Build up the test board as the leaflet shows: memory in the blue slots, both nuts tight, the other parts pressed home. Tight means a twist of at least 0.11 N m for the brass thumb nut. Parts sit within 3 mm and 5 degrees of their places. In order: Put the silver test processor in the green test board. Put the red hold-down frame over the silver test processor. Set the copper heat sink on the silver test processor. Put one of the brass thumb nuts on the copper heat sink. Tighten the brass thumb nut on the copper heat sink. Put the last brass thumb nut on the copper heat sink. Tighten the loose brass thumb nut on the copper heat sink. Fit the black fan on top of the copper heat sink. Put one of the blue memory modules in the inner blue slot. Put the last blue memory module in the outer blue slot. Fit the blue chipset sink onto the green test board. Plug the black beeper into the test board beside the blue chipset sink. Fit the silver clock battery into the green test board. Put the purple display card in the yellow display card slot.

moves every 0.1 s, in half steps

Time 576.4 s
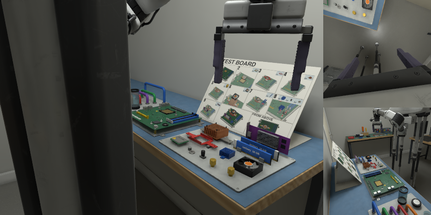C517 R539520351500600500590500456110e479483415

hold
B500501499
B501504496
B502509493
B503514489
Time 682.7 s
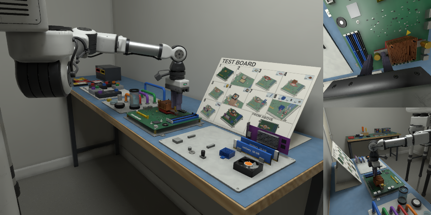C517 R515576498500600500438500578025e428506478

R500498500500392500500
R500500500500392500500
R500500500500390500500e502490498
R500500500500390500500
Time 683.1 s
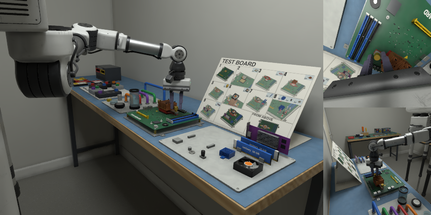C517 R515576498500600501402500519025e429502477

R500500500500390500500
R500500500500390500500
R500500500500390500500
R500500500500392500500
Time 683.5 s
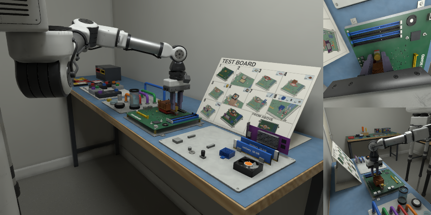C517 R515576498500600500426500433025e430498476

R498500500500396500500
R500500500500414500500
R500500500500436500500
R500498500500466500500
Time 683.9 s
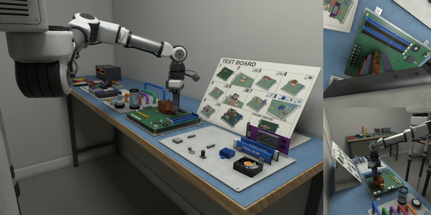C517 R515576498500600501480501402025e431494475

R500500500500488500500
hold
hold
R500500500500502500475
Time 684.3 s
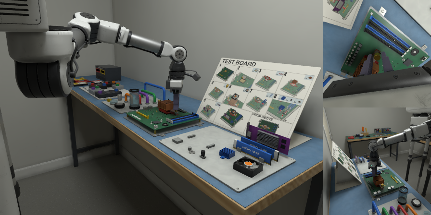C517 R515576498500600501486501401025e431494475

hold
hold
hold
hold
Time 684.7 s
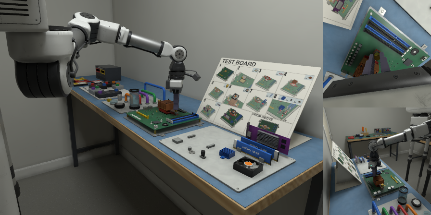C517 R515576498500600500485500401016e431494475

hold
R500500500500504500500
R500500500500522500500
R500500500500546500500
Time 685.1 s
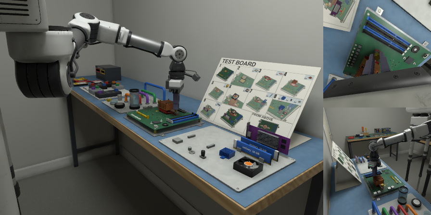C517 R515576498500600500478500402016e431495475

R500500500500576500500
R500500500500598500500
R500500500500606500500e493526508
R500500500500608500500
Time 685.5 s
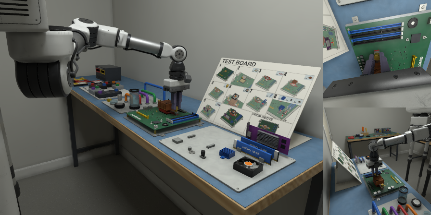C517 R515576498500600500417500444016e430499477

R500500500500610500500
R500500500500610500500
R500500500500610500500
R500500500500608500500
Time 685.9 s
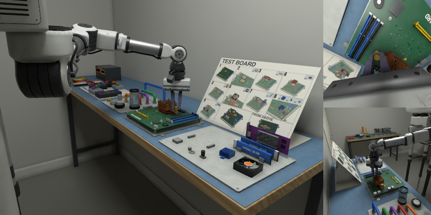C517 R515576498500600500402500522016e429503478

R500500500500608500500
R500500500502610500500
R500500500502610500500
R500500500500610500500
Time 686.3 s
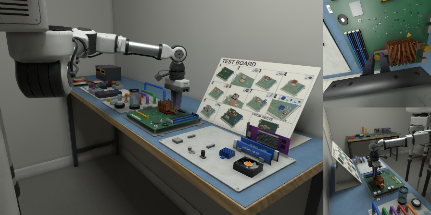C517 R515576498500600501449500586016e428506478

R500498500500610500500
R500498500500610500500
R500498500500610500500
R500498500500608500500
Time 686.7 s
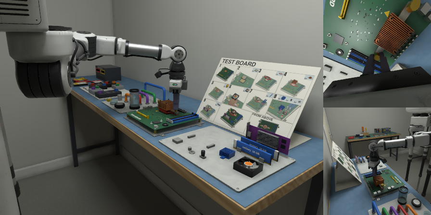C517 R515576498500600500528500596016e427509479

R500498500502608500500
R500498500502610500500
R500498500502610500500
R500498500502610500500
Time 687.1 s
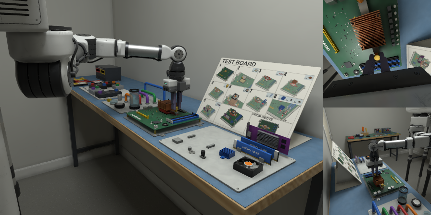C517 R515576498500600500589500546016e427511479

R500498500502610500500
R500498500502610500500
R500498500500610500500
R500498500500610502500
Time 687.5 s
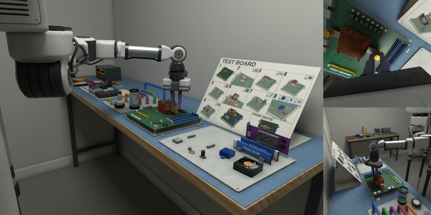C517 R515576498500600500594500467016e427513479

R500498500502608502500
R500498500502604500500
R500498500500588500500
R500498500500564500500
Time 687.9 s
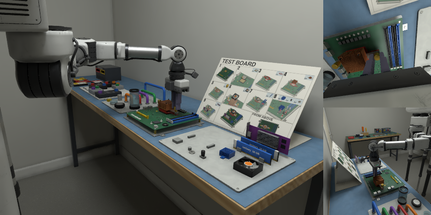C517 R515576498500600501556500417016e427515479

R500498500500534500500
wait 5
R500496500
hold
hold
R500496500500500500510
R500496500500500500509
hold
hold
hold
hold
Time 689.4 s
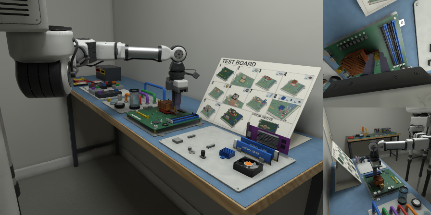C517 R515576498500600500543500410016e427515479

hold
hold
hold
hold
